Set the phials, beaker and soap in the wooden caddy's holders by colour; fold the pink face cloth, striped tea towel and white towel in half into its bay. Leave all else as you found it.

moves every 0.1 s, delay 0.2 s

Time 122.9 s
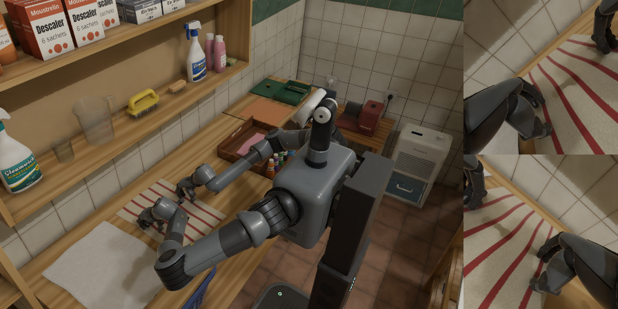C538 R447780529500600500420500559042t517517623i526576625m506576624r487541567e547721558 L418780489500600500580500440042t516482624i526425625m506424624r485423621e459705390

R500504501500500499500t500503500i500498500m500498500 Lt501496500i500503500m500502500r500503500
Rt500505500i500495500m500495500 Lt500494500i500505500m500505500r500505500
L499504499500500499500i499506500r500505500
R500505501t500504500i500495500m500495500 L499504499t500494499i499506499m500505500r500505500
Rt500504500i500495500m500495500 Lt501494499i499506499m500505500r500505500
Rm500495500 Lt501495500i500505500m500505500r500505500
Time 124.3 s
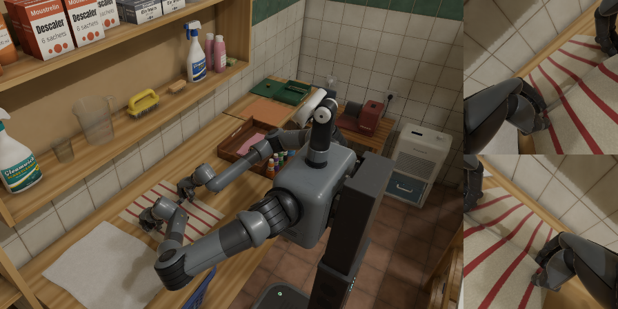C538 R447780529500600500419501559019t516526624i525562625m506560625r487541567e547721558 L418780489501600500580499440016t516472624i525439625m506440624r486442621e459705390

R499505502t501507500i499495500m500495500 Lt500495500i499506500m500505500r501506499
Rt500508499i499494500m500495500 L500505499t500496500i499506500m500505500r500505499
R500504502t500508499i499494500m500495500 Lt500496500i499506499m500505500
Rt500508499i499494499m500495500 Lt500495500i499506499m500505500r500502500
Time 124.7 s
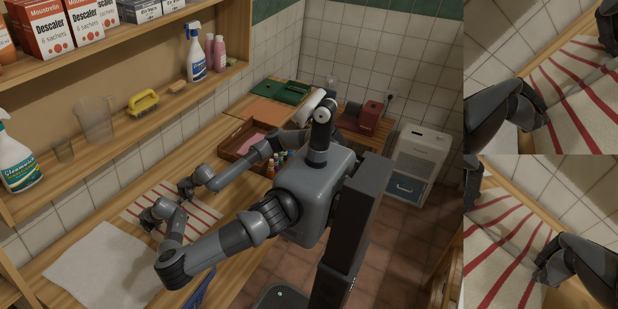C538 R447780529501600500419501559007t516531624i524556625m506554625r487541567e547721558 L418780489500600500580500440002t517464623i524445625m506446625r487449621e459705391

Rt500506500i500495499 Lt500494500
Rt501506498m500497498 Lt500493498i500505499m500502499
R500505501t502515495i499491497m500493496r500500498 L500505498t501484494i499510496m500506497
Rt503523491i499486495m500489494r500500497 Lt502476491i499515494m500509496
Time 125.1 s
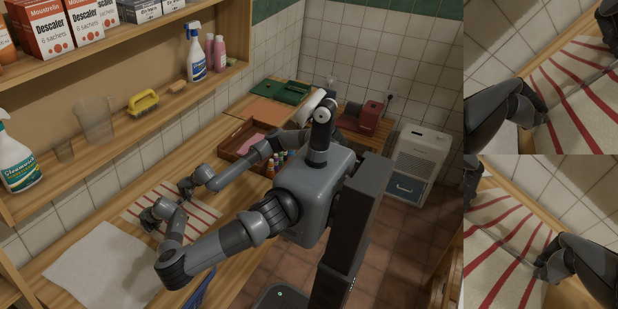C538 R447780529500600500419501559000t516536625i524552625m506550626r487541567e547721558 L417780489500600500580500440000t517463625i524448625m506450626r487452621e459705391

Rt503525490i499486494m500488494 Lt503475490i499514494m500509496
Rr500500497
Rr500500497
hold
